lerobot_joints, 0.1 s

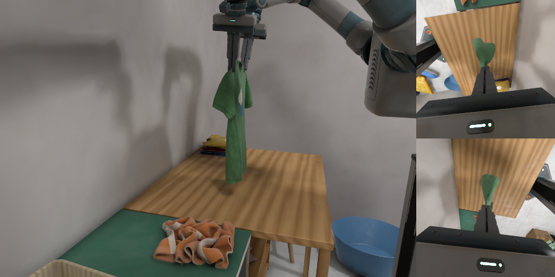R joints 135 30 -124 106 -51 60 -32, 572 -99 1233, 8 24 -97, -100 1 -8, 2. L joints 135 31 -124 106 -51 61 -33, 571 108 1232, 7 -24 -97, 100 1 7, 3. Torso joints 783. Base. Camera 333 1152 1254, 28 -93 -24, -96 -30 1
{"right_j1.pos": 135.2, "right_j2.pos": 30.0, "right_j3.pos": -124.4, "right_j4.pos": 106.1, "right_j5.pos": -50.6, "right_j6.pos": 59.8, "right_j7.pos": -32.4, "right_grip.pos": 2, "left_j1.pos": 134.8, "left_j2.pos": 31.4, "left_j3.pos": -123.9, "left_j4.pos": 106.4, "left_j5.pos": -51.3, "left_j6.pos": 60.8, "left_j7.pos": -32.8, "left_grip.pos": 2, "t1.pos": 783.3, "forward.pos": 0.0, "left.pos": 0.0, "turn_left.pos": 0.0}

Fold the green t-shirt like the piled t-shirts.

{"right_j1.pos": 133.1, "right_j2.pos": 28.9, "right_j3.pos": -124.7, "right_j4.pos": 99.6, "right_j5.pos": -51.8, "right_j6.pos": 60.2, "right_j7.pos": -36.8, "right_grip.pos": 3, "left_j1.pos": 132.6, "left_j2.pos": 28.9, "left_j3.pos": -123.9, "left_j4.pos": 99.4, "left_j5.pos": -52.2, "left_j6.pos": 60.9, "left_j7.pos": -35.8, "left_grip.pos": 0, "t1.pos": 782.4, "forward.pos": 0.0, "left.pos": 0.2, "turn_left.pos": 0.0}
